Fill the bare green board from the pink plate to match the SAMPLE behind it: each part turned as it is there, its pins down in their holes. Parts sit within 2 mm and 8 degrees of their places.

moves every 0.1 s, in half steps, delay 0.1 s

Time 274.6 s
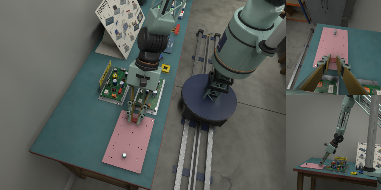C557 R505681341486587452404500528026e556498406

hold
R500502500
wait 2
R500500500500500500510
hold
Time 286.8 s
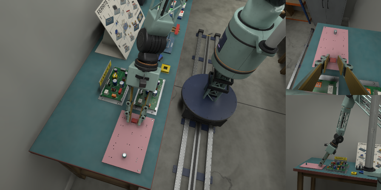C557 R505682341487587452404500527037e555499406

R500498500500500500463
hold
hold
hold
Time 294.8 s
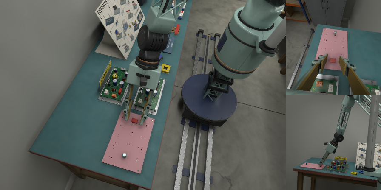C557 R505679341486586452404500528053e557497407

hold
hold
hold
R500508502500500500484
R500516502
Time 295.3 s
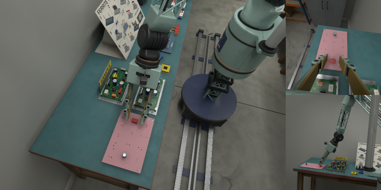C557 R505677341486587452404500528053e557496407

R500520502
R500516500
R500512500
R500510500
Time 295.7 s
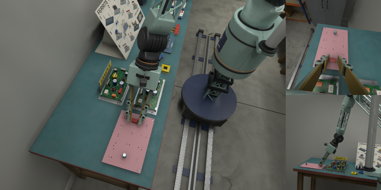C557 R505680341486587452404500528037e556498406

hold
hold
hold
R500500500500500500463
hold
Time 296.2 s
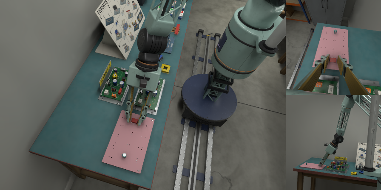C557 R505682341486587452404500528037e555499406

hold
hold
hold
hold
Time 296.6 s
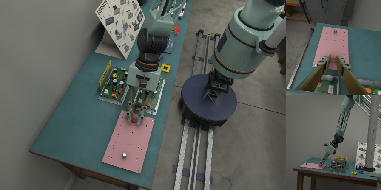C557 R505682341486587452404500528026e555499406

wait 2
R500496500
R500492500
R500488500
R500488500
hold
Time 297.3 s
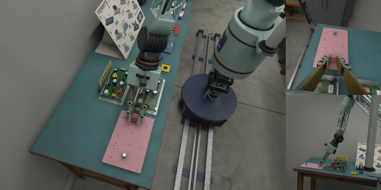C557 R505680341486586452404500528026e556498406

hold
R500506500
R500512500
R500514500
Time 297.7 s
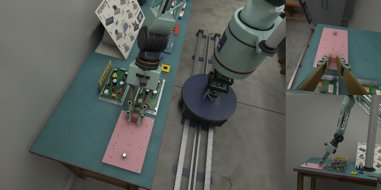C557 R506680341486587452404500527026e556498406

R500510500
hold
hold
R500500500500500500510
hold
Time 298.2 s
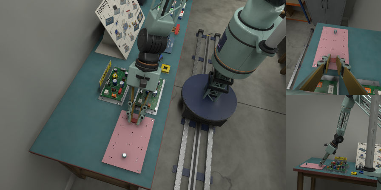C557 R505682341486587452404500528026e555499406

hold
hold
hold
hold
R500492500500500500517
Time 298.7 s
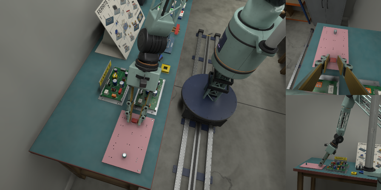C557 R505682341486586452404500527036e555499406

R500484500
R500480500
R500482500
R500486498
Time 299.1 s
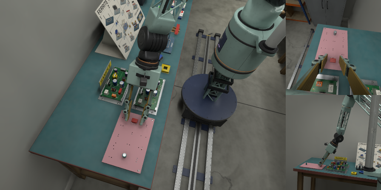C557 R505679342486586452404500528053e556497407

R500490498500498500500
hold
hold
hold
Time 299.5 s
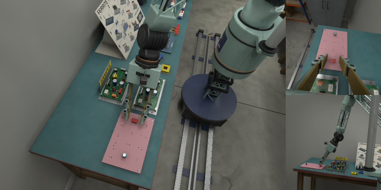C557 R505677341486587452404500527053e557496407

R500508502500500500484
R500516502
R500520500
R500518500
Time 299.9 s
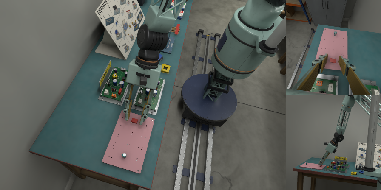C557 R505679341487587452404500527045e556497407

R500512500
R500510500
R500504500
hold
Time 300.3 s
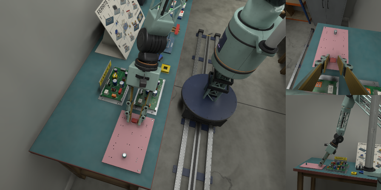C557 R505681341487587452404500527037e555499406

hold
R500500500500500500463
hold
hold
hold
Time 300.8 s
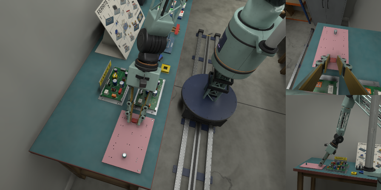C557 R505682341487587452404500527027e555500406

hold
hold
R500494500
R500490500
R500486500
